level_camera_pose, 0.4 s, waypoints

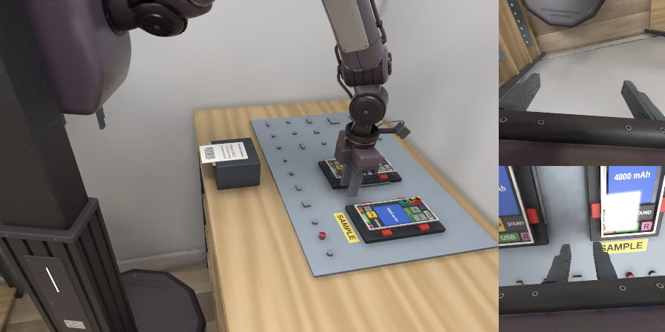R 242 521 628, 0 100 -1, 20 -1 -98, 29. L -481 537 916, 0 100 0, -100 0 9, 110. Base. Camera 588, 1 60 80, 100 -2 0
R560630407500600499520499402029 L380634479500600500400500509110 B500500500

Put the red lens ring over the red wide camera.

R544635382500600499520499402029
